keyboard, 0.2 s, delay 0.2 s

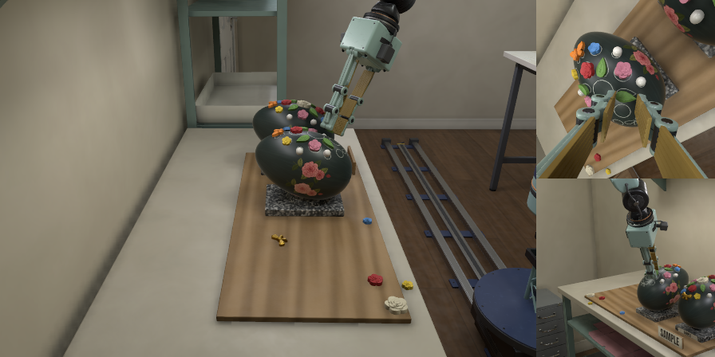R 160 370 1096, -42 86 -31, 66 52 55, 33. Base. Camera 1446, 0 43 90, 100 1 0

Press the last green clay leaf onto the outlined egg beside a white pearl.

> f4 w1 k1 j1 x5
